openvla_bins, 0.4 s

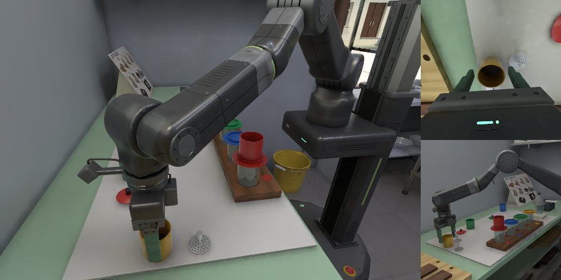R -102 175 430, -1 89 46, -16 -45 88, 78. Base. Camera 409, 1 -89 -46

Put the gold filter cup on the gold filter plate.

128 128 128 128 128 128 118 128 128 128
